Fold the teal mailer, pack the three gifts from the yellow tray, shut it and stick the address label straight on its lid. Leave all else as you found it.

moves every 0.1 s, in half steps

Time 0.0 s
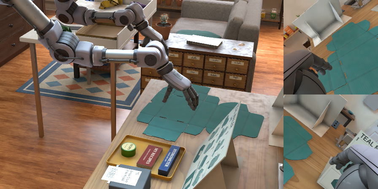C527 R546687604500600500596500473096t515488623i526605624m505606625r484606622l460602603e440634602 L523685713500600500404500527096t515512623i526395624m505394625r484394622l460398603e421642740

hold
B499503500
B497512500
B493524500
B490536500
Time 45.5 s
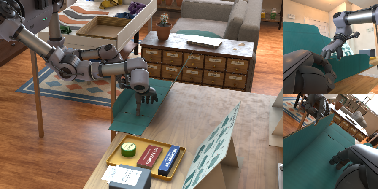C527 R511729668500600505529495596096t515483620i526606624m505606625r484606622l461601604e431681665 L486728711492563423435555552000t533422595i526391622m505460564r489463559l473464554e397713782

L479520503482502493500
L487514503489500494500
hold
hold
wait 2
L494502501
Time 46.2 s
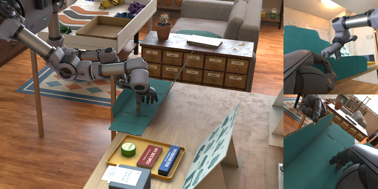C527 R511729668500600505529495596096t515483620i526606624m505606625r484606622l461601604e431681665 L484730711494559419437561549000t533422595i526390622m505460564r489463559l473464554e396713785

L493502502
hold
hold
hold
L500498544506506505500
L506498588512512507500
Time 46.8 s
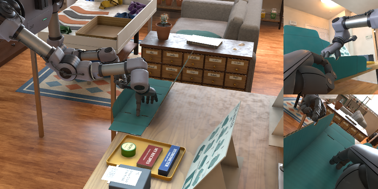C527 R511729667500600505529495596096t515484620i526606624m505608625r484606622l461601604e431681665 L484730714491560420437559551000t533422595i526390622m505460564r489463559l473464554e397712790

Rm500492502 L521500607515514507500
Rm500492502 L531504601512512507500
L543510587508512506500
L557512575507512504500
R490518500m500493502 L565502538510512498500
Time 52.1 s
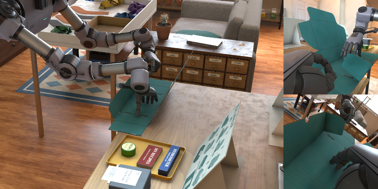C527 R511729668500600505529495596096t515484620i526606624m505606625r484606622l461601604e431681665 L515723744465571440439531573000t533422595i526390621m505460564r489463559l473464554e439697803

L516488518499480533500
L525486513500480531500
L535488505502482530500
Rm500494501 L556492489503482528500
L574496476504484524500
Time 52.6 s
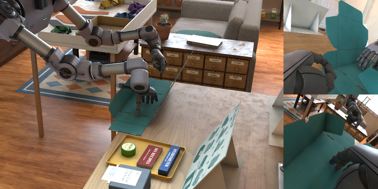C527 R511729668500600505529495596096t515484620i526606624m505606626r484606622l461601604e431681665 L527719744456559432419508559000t533422595i526390621m505460564r489463559l473464554e446694800

L587498463505486519500
Rt500501501 L585502453506488515500
L569508438505484512500
L546514429504484514500
L507528438505500509500
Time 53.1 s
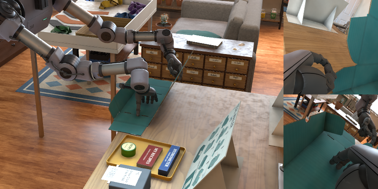C527 R511729668499600505528495596096t515483620i526606624m505607625r484606622l461601604e431681665 L545720729456554428413493549000t533422595i526390621m505460564r489463559l473464554e464680780

L477534455507518504500
L477524478507516501500
L489508494
Rt499501500
hold
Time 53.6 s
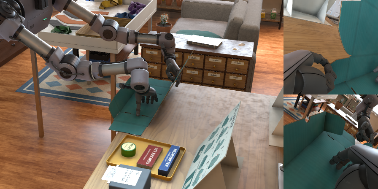C527 R511729668499600505529495596096t515483620i526606624m505606625r484606622l461601604e431681665 L541724725450556434417491556000t533422595i526390621m505460564r489463559l473464554e468675774

L496500502
L479494506497496503500
L460488508496494505500
L447488508495492506500
L442486499491490505500i500501501
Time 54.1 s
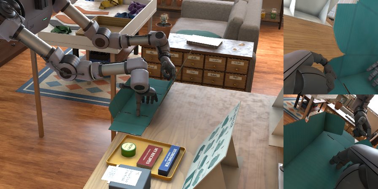C527 R511729668499600505529495596096t514484620i526606624m505606625r484606622l461601604e431681665 L534721726452553430415490551000t533422595i527389621m505460564r489463559l473464554e457688779

L433488487489490504500
Rt500501500 L434494470494494495500
Rm500494503 L446500453498500483500
L463504441506504474500
L483508439511504470500
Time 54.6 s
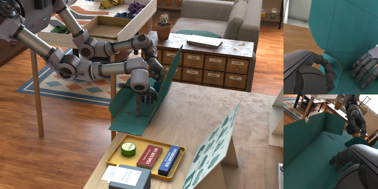C527 R511729668500600505529495596096t514484620i526606624m505606626r484606622l461601604e431681665 L521720715462559429413503549000t533422595i526390622m505460564r489463559l473464554e439702778

L498514439513500469500
Rt501500501 L510522441514498467500
Rm500494502 L520530447513496469500
L527532458512492473500i500499499
L516522477508494484500
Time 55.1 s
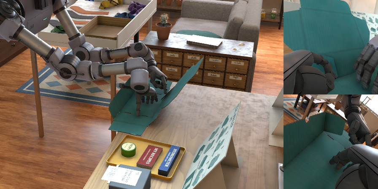C527 R511729668500600505529495596096t515484620i526606624m505607626r484606622l461601604e431681665 L527727701483574435414521547000t533422595i526391622m505460564r489463559l473464554e436702761

Rm500494501 Li500498499
Rm500493501
hold
Rt500501500 Li500499500
hold
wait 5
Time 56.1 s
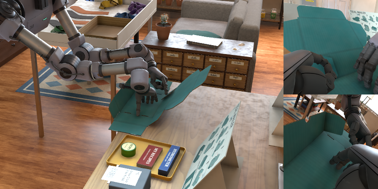C527 R511729668499600505529495596096t515484620i526606624m505606625r484606622l461601604e431681665 L527727701484575436414522547000t533422595i526390621m505460564r489463559l473464554e435702760

L495500503
L486490514498502506500
L474480528495504512500
L473480540494504516500
L476482545493504518500
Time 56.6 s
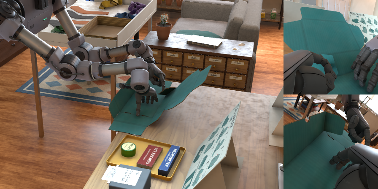C527 R511729668499600505529495596096t515484620i526606624m505607625r484606622l461601604e431681665 L523724706477572434414517548000t533422595i527389621m505460564r489463559l473464554e434704765

Rm500494503 L485486550493502518500
L492492553492500516500
L504498552492500516500
L513500550494500516500
Rm500493502 L512500533
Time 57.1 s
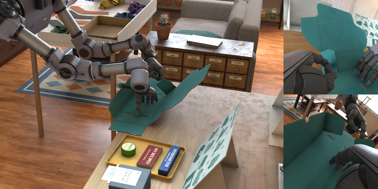C527 R511729668500600505529495596096t515484620i526606624m505607626r484606622l461601604e431681665 L523721719467563430412507548000t533422595i527389621m505460564r489463559l473464554e438703779

hold
L496502499499500502500
hold
hold
L526516503494498498500
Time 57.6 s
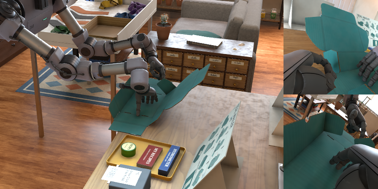C527 R511729668500600505529495596096t515484620i526606624m505606626r484606622l461601604e431681665 L523721721466562429412506548000t533422595i527389621m505460564r489463559l473464554e439702781

L554530500488498495500
Rm500494501 L569530489495504488500
L570528477505510478500
L566526464507512475500
Rm500494502 L551522459508510478500
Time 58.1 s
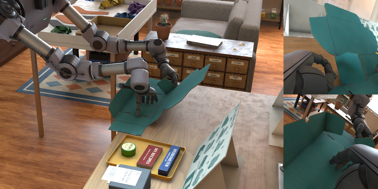C527 R511729668499600505529495596096t515484620i526606624m505606625r484606622l461601604e431681665 L541728716470564430417519553000t533422595i527389621m505460564r489463559l473464554e457688773

Rt499501500 L516508461505504491500
L481494466501500506500
L466486485498498519500
L465478502495498525500
L464474512494500526500i500501500
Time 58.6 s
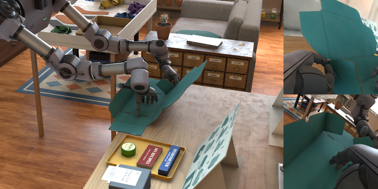C527 R511729668499600505529495596096t514484620i526606624m505607625r484606622l461601604e431681665 L539726709465562430417513553000t533422595i527389621m505460564r489463559l473464554e457688769

Rm500493502 L463476514495504522500
L463478516496512515500
Rt500500501 L465482521496518507500
L483492512
L497502500500500500500
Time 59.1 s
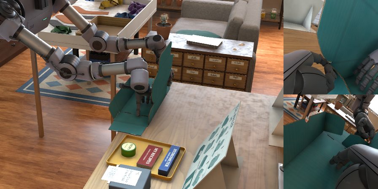C527 R511729668499600505529495596096t514483620i526606624m505606625r484606622l461601604e431681665 L531720713452555432420505560000t533422595i527389621m505460564r489463559l473464554e455690773

L505506494500494500500i500501501
Rt501501500 L508506494500492500500
Rm500493503 L508506494500492500500
L508506499500494500500
L515506533497496497500
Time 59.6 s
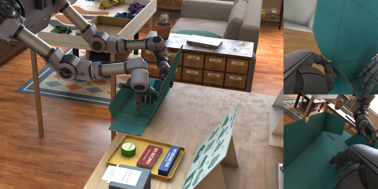C527 R511729668499600505529495596096t515484620i526606624m505607625r484606622l461601604e431681665 L534721712456555429417505555000t533422595i526390622m505460564r489463559l473464554e455690772

L520502571498498493500
L504490586500506487500
L482474576502514481500
L464466566506520479500
Rm500493501 L456462557509522479500
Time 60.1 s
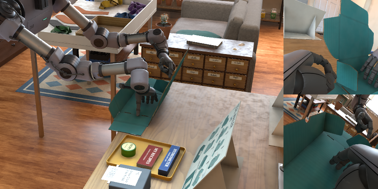C527 R511729668500600506528495596096t515484620i526606624m505606626r484606622l461601604e431681665 L533717731459562433423516562000t533422595i526390622m505460564r489463559l473464554e454690786

L454460553509522479500
Rt500501500 L455462549508520481500
Rm500494502 L470478530505514488500
L487494510
Rt499501501
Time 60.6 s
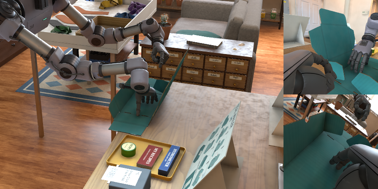C527 R511729668499600505529495596096t515484620i526606624m505606625r484606622l461601604e431681665 L525709741460572443435522573000t533422595i526390622m505460564r489463559l473464554e450692796

hold
hold
Lt499506508m500501504r500500501
Lt497526523i500502501m500500522r501503514l501502506
Lt491564531i500503502m500474552r500491545l501501528
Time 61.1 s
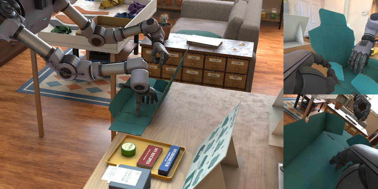C527 R511729668499600505529495596096t514484620i526606624m505607625r484606622l461601604e431681665 L525709741459571443435522573000t532435609i526391622m505462577r489465566l474466557e450692796

Lt486576522i500504502m500441555r497454561l496478551
Rt500501500 Lt486557509i500503502m500442538r495436549l488439545
Rm500493502 Lt489536497m500461511r495445521l487436523
Lt495517496m500482500l491458501
Lm500489499r499485498l497484495
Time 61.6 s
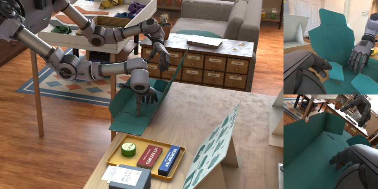C527 R511729668499600505529495596096t514484620i526606624m505606625r484606622l461601604e431681665 L525709741459571443435522573096t516509624i526394624m505399625r485402623l462404606e450692796

R490516500 L497500500498502499500m500492500l498492496
R487496497496502507500 L492498491496510483500l499495497
R482474490501506508500 L485494480491522467500r500498499
R478466477508516512500t501502502m500497500 L482494472489528457500
R475474461517526514500t501503503m500504499 L487492471489528457500
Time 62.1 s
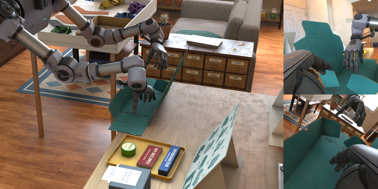C527 R507724665494599510537493592096t515486621i526606624m505600627r484606622l461601604e430683663 L522708736469577444456541580096t515512623i526395624m505393625r484394622l461401605e450692795

R471482456521532515500m500506498 L484492472487530456500
R466490456523532516500 L483492473489530457500
R466494459523530516500 L484492469490528458500
R469496459524530515500m500501500 L485492462493530458500
R467496455524532515500 L485492449501532457500
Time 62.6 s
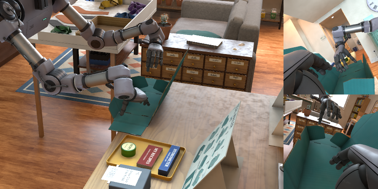C527 R498721654487593535565482574096t515488623i526606624m505606625r484606622l461601604e419691650 L519706727486581444501557582096t515512623i526395624m505393625r484394622l461401605e450693789

R466496456523532513500 L482494436509530461500
R466498456524532515500 L483494416524526468500
R465498458524532515500 L485496402539518478500
R466498456523532516500 L488496392548512485500
R466498456521530515500 L488504397550506492500
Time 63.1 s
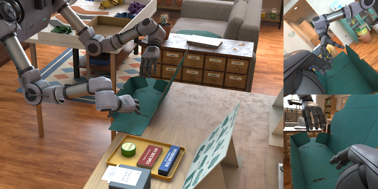C527 R488720643488581557586480547096t515488623i526606624m505606625r484606622l461601604e403697637 L515706703498596473529527592096t515512623i526395624m505393625r484394621l461401605e452690758

R466500459524532515500 L493522411548504495500
R465500458524532515500 L494544428544502497500
R463498460524532515500 L497562459528502500500
R465498461524532515500 L502572488512500502500
R465500464523530513500 L503572505503498503500
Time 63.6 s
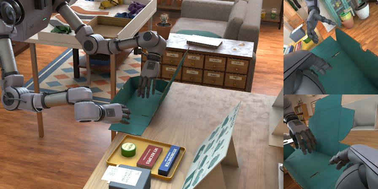C527 R479718632498565576598486515096t515488623i526606624m505606625r484606622l461601604e384698624 L515721692497600499531502595096t515512623i526395624m505393625r484394621l461401605e451681737

R465500464523530513500 L504566508503500503500
R478498474516520508500 L500542503
R492500491 L500514500
hold
hold
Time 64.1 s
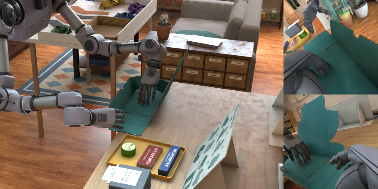C527 R476718628504558582599490502096t515488623i526606624m505606625r484606622l461601604e374697619 L515728693496600500531501595096t515512623i526395624m505393625r484394621l461401605e451681738

hold
hold
L503500500
hold
hold
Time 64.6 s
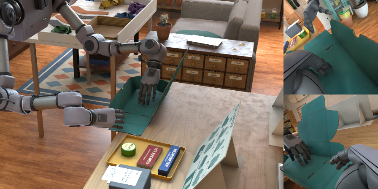C527 R475718628504558581599490502096t515488623i526606624m505606625r484606622l461601604e374697619 L515728692496600500531501595096t515512623i526395624m505393625r484394621l461400605e452681738

L501500498
hold
hold
Rt503502501
Rt530521502i501511495m500507499r500502499
Rt555551491i503525486m500518496r499512496l499505497
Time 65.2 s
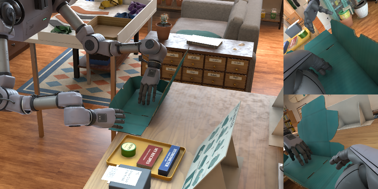C527 R475718628504558581599490502096t522492624i526608623m505607625r484607622l461601604e374697619 L515728692496600500531501595096t515512623i526395624m505393625r484394621l461400604e452681738

Rt556579471i504531479m500533488r498520491l498510493
Rt522590454i503526478m500538480r497533479l496517487
Rt491570459l496517484
Rm500513489r498514489l497512489
Rt486513493i500501500m500501498
